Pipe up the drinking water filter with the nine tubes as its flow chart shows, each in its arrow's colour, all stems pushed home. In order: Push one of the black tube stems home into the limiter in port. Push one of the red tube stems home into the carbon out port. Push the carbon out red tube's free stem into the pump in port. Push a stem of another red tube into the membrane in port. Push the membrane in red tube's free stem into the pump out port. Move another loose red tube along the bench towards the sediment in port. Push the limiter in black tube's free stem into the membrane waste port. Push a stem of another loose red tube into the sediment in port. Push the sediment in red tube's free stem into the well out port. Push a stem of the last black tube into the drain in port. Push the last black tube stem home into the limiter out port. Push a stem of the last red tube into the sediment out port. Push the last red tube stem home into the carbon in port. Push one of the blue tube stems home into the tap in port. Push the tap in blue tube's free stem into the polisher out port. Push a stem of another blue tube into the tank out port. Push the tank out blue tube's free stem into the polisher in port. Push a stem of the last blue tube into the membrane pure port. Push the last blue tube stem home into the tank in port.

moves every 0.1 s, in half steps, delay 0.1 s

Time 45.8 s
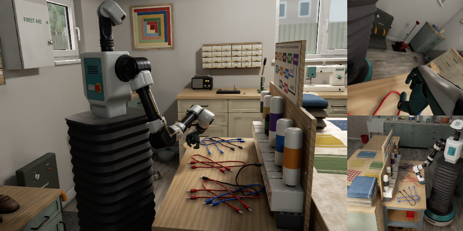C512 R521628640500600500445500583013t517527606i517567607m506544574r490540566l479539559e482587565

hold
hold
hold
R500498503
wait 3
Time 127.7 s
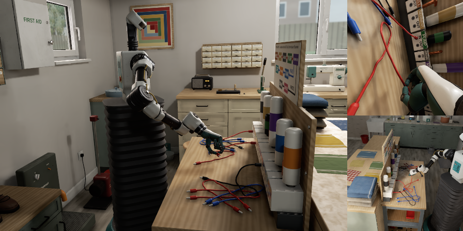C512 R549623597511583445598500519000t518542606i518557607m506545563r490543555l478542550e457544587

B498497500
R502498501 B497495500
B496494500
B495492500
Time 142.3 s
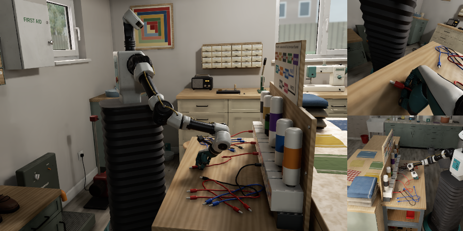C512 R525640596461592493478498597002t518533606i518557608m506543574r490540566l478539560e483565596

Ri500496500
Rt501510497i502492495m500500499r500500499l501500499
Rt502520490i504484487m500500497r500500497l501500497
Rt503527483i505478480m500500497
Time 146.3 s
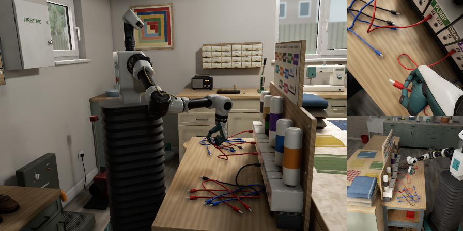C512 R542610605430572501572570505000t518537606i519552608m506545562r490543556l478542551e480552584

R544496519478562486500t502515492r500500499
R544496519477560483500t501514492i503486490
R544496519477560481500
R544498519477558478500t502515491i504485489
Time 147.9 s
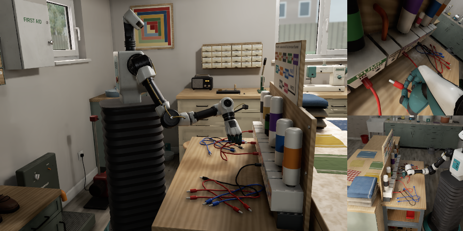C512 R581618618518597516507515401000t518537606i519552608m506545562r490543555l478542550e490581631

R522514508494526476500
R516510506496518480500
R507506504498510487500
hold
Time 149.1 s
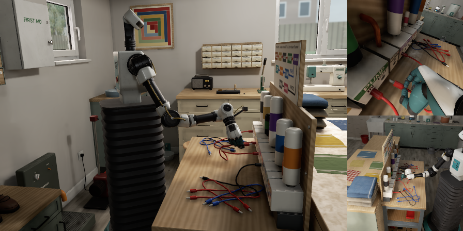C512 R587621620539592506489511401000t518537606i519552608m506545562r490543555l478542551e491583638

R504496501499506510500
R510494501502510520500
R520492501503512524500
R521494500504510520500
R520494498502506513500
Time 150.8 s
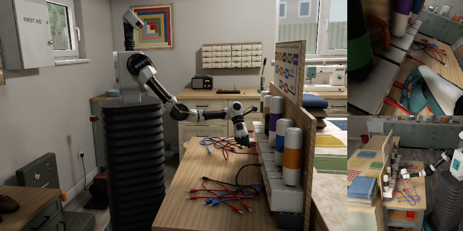C512 R596621619534594503480510403000t518537606i519552608m506545562r490543555l478542551e504575644

R523488498500500497500
R520488498i507474477
R517488499
R507490498
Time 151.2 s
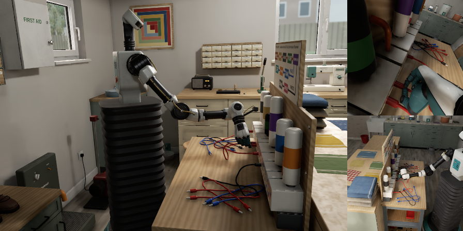C512 R597621619534594502480510403000t517538606i519552608m506545562r490543555l478542551e505574644

R500494497i507474476
R497494497
hold
hold
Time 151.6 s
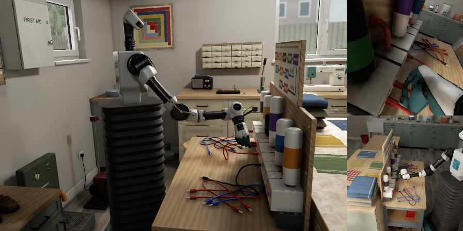C512 R597621619535594503480510403000t517538606i519552608m506545562r490543555l478542551e504576644

hold
Rt504524482i506477479m500499501r500500501
R498494499t502512491i503490490m500501504r500498504l501498502
Rt500497499i499508498m500499509r500498507l500499505
Rt500490502i498514499m500499506r500498508l500498505
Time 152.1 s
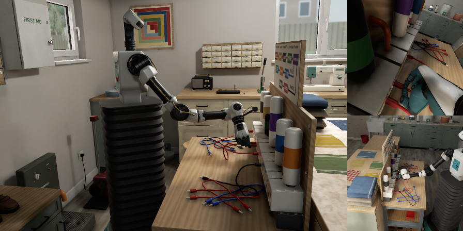C512 R596621619535594503480510403000t518537606i519552608m506545564r490543557l478541552e504576644

Rt500487503i498515500m500499504
Ri499509501m500500502r500499503l500500502
Rt500496500i500502501m500500504r500500502l500500502
Rt499498499
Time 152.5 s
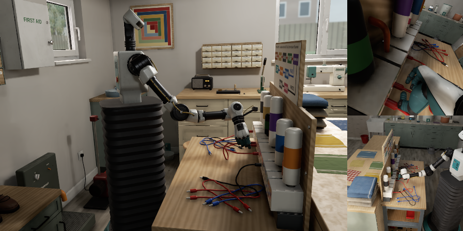C512 R596621618535594502480510403013t518528607i517568607m506544571r490540565l478540557e503576643

Ri500499500
R496496505l501500501
R496490505
R495480503
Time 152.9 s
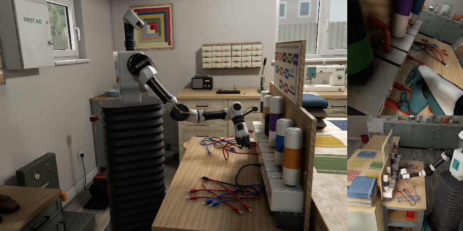C512 R596621618535594502480510403013t517528606i517567608m506544574r490541566l478540558e503576643

R495470503l500499501
R493462502t500500501
R490460502t500501500
R487462502
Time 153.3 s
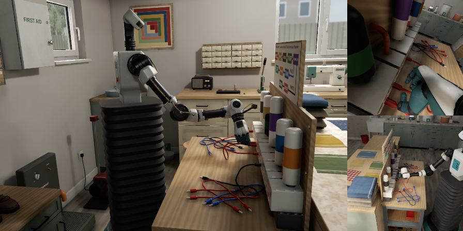C512 R596617619535594502480510403015t517526606i517567608m506544574r490541566l479539560e503576643

R485464503
R483464504
R486470504
hold
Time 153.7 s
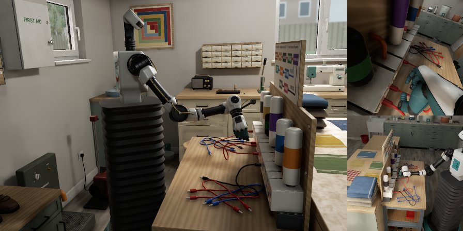C512 R594610619535594502480510403014t517527606i517567608m506544574r490541566l479539560e502577641

R496492502
hold
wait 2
B500500499
B500500492
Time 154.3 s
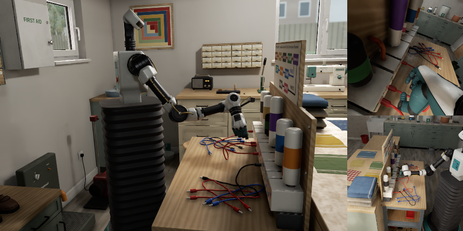C512 R593609619535594502480510403014t517527606i517567608m506544574r490541566l479539560e501577641

B500500480
B500500464
B500500450
B500500438
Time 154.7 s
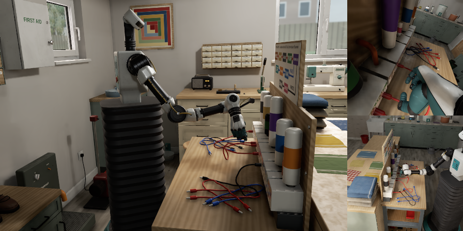C512 R589609611535594501475510404014t517527606i517567608m506544574r490541566l479539560e499577638

B501500430
B501499425
B501499424
B500500424
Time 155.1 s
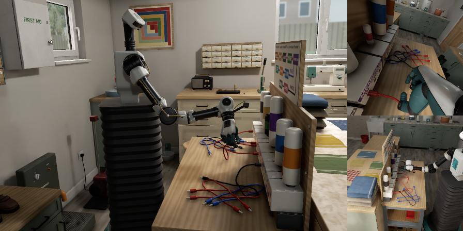C512 R570609583534594494457510410014t517527606i517567608m506544574r490541566l479539560e487577627

B500500429
B500500438
R497496503 B500500449
B500500462
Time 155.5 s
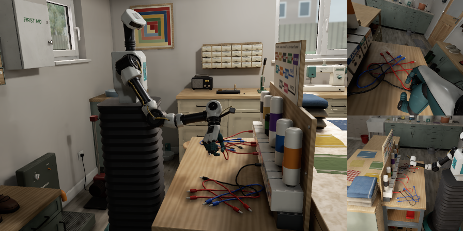C512 R546608558533594487440510421014t517527606i517567608m506544574r490541566l479539560e473577618

B500500477
hold
hold
hold
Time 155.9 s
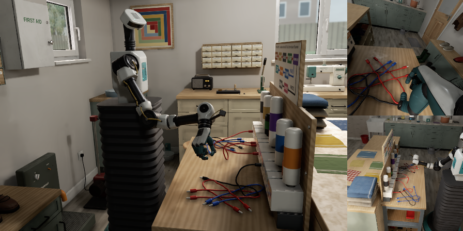C512 R535609550532594485434510426014t517527606i517567608m506544574r490541566l479539560e467577615

hold
hold
R496500502502488501500
R493504502502474504500
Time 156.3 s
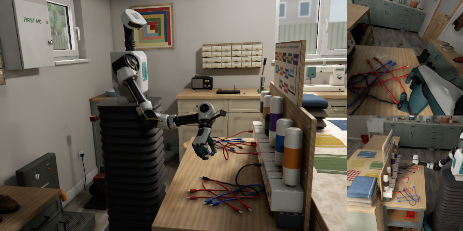C512 R535609550531594485434510426014t517527606i517567608m506544574r490541566l479539560e467577615

R490508499502458507500
R490510499501448508500
R489514501501440508500
R489516501502436510500
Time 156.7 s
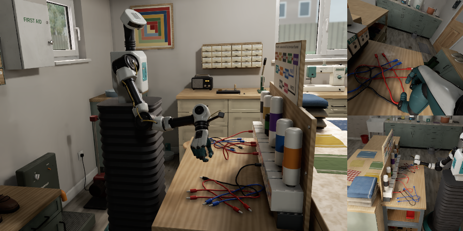C512 R534611550530595494456508410014t517527606i517567608m506544574r490541566l479539560e461579613

R489516501499436510500
R490514499499436510500
R490516502497436510500
R492514501497436510500
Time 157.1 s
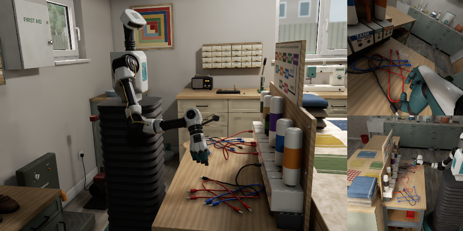C512 R531615550523597506497507400014t517527606i517567608m506544574r490541566l479539560e450581609

R490516502495436509500
R490514499495438509500
R490516499494438508500
R492516501494438508500
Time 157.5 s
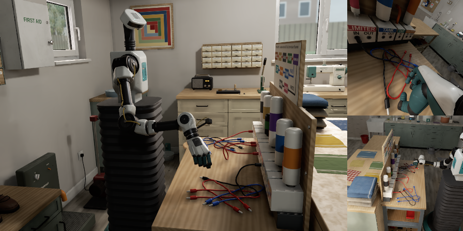C512 R529619550513599510537505407014t517527606i517567608m506544574r490541566l479539560e441579603

R492516501492436506500
R492514501492436506500
R492516501490436505500
R490516502490436505500
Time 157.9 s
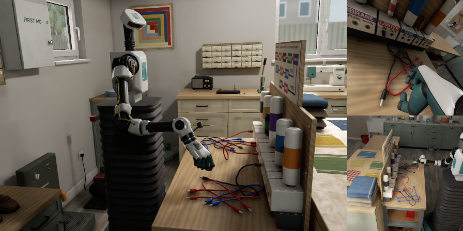C512 R528622550505599509572503430014t517527606i517567608m506544574r490541566l479539560e435576598

R490516502490438502500
R492512501490442502500
R493512502492450501500
R496510502493458499500
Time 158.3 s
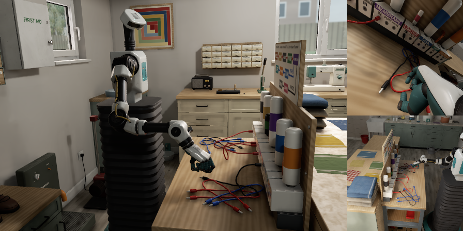C512 R526626550500600503593501463014t517527606i517567608m506544574r490541566l479539560e431573594

R496508502496468499500
R496504502496476499500
hold
hold
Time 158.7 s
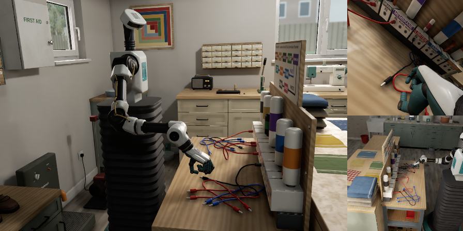C512 R525628550500600500598500483014t517527606i517567608m506544574r490541566l479539560e431571591

hold
R502512504500490500500t501502500i500499500
R505528507499482502500t501506498i501494498m500500499r500500499l500501499
R508542506502478501500t500503500i500497500m500500501r500499500l500501500
R508546506502480501500t500507497i501493497m500500499r500500499l500500499
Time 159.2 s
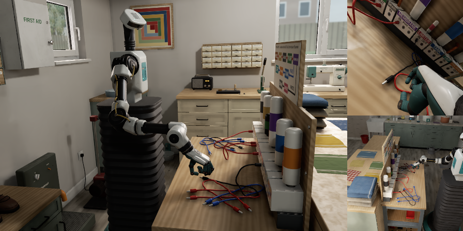C512 R525630550500600500599500489010t517529606i518565607m506544574r490541566l479539559e433571592

R505544504500486500500t500499501i500501501m500500501r499500500l500500501
R502536507498492499500t501503499i501496499m500500499r500500499l500500499
R499520504t500497502i499503502m500500501r500500501l500500501
hold
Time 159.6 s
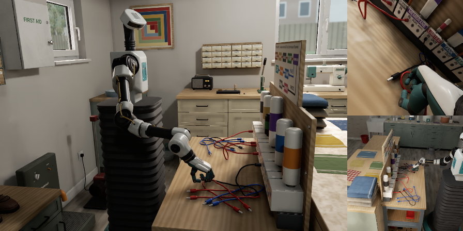C512 R527639550500600500600500499005t518532605i518562607m507544574r490540566l478539559e439573594

hold
Ri500503501
Rt500498500
Rt500504500i500496501
Ri500496501
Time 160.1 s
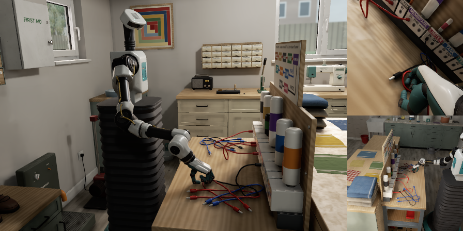C512 R527640551501600500600499499008t518531606i518563607m507544574r490540566l478539560e439573595

Ri500496500
Rt500502500i501495500
Rt500502500
Rt500499500i501496501
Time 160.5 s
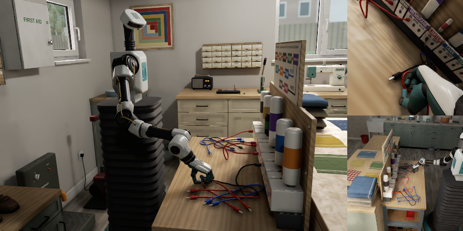C512 R527640551501600500600499499001t518535606i518558607m507544574r490540566l478539560e439573595

Rt500496500i500496500
Ri500496500
Ri500496500
Ri501496500
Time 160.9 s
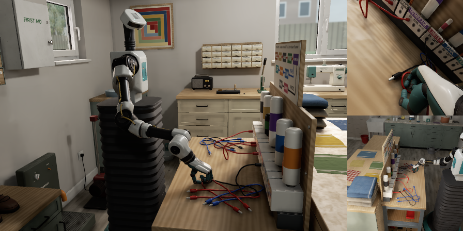C512 R527640551501600500600499499001t518533606i519554607m507544574r490540566l478539560e439573595

Ri501496500
Ri501496499
Rt501511495i501492494m500500499r500500498l501500499
Rt502522488i503484486m500500497r500500497l501500497
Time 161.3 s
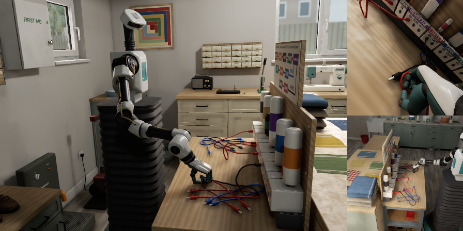C512 R527640551501600500600499499000t518531606i520550607m507544574r490540566l478539560e439573595

R499498502t504529481i505478479r500500497
Ri505477479m500500497r500500497l501500497
Rt504527481m500500497r500500497
Rm500500497r500500497l501500498
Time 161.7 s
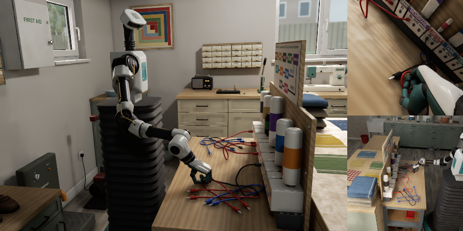C512 R527640551500600500600500499000t518536606i520550607m507544571r490540563l479539557e439573595

Rt504527480i506476478m500500497r500500497l500500498
Rm500500497l500500498
Rm500500497r500501497l500500498
Rm500500497l500501498
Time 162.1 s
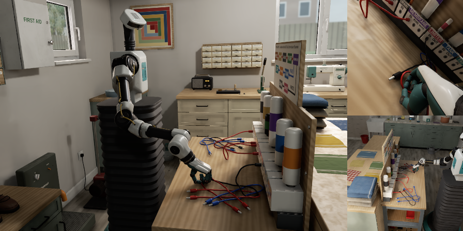C512 R527640551501600500600499499000t517536606i520550607m507544567r490540560l479539554e439573595

Ri506475477m500500497
Rt504527480m500501498r499501498l500501499
R500490500499502502500m500501498l500501499
R500470500499504502500r500501499
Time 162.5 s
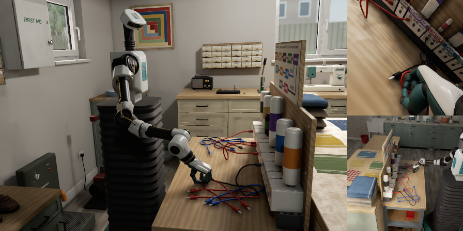C512 R527640551501600500600499499000t517536606i520550607m507544563r490541557l479540552e439573595

R503442497500508500500t505528479r500502499l500501499
R504416495500510500500i507475476
R504398493500512500500
R506388490500510500500
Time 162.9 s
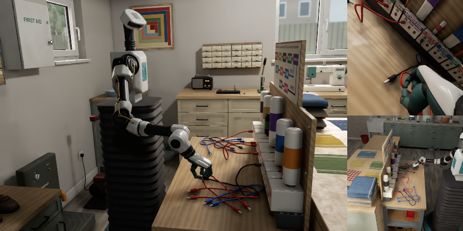C512 R527632550500600500600500495000t517537606i519550608m507545562r490543556l478542551e435571592

R509384487500508500500
R510382485500508500500
R511384483
R510384482500506500500
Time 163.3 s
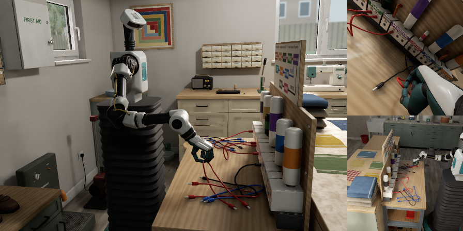C512 R528611547500600500599500489000t517537606i519550608m507545562r490543556l478542551e432564584

R511384481
R513384479502504501500
R513384479
R513384479500502500500
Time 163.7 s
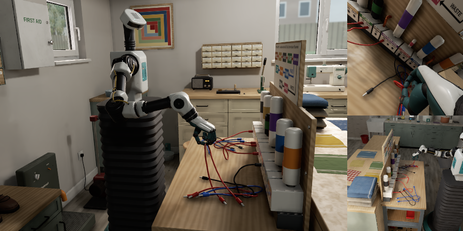C512 R530589543500600500599500486000t517537606i519550608m507545562r490543556l478542551e434554577

R513386479
R513388479500502500500
R513398482
R510410485
